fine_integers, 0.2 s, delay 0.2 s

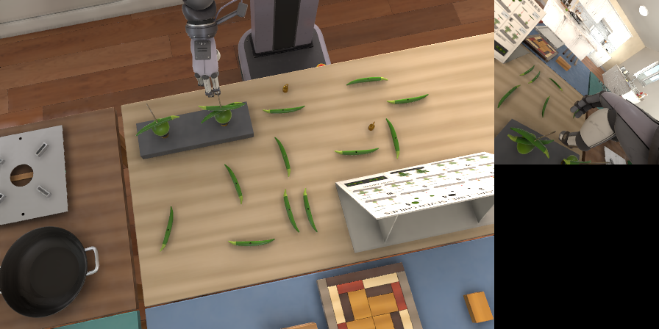R 506 -322 269, 7 4 -100, 97 -22 6, 35, tips 12 16 104, 20 63 105, 5 63 105, -8 34 55. Base. Camera 984 -310 1109, -31 3 -95, 19 98 -3
50582,-32175,26896,24403,19578,1247,3470,1222,1569,10426,1985,6307,10520,523,6291,10534,-827,3372,5506,0,0,0

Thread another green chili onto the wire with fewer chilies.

51068,-21138,24885,24403,19589,1232,3530,1241,1516,10419,1983,6325,10522,571,6339,10470,-828,3342,5433,3,13,-3
